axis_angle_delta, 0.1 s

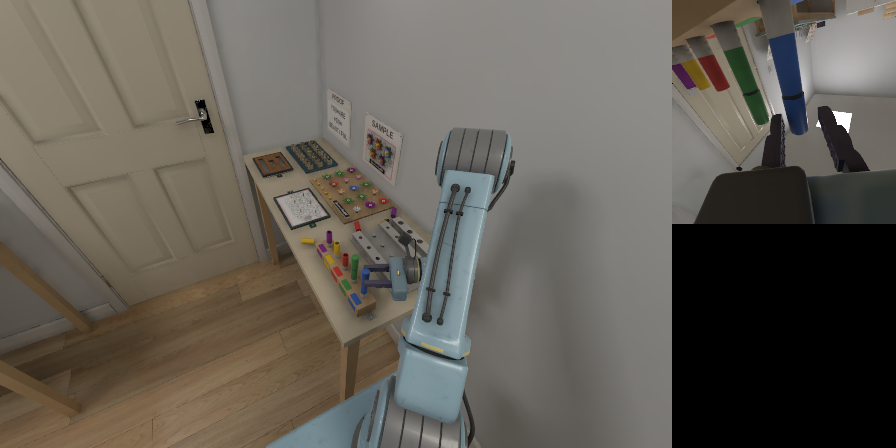R 385 -130 105, 49 87 -7, -87 50 0, 34. Camera 15 147 664, 67 -34 -66, -45 -89 0

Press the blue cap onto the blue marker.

position: -0.4 0.2 -0.2; rotation: -0.70 0.70 0.12 0.1
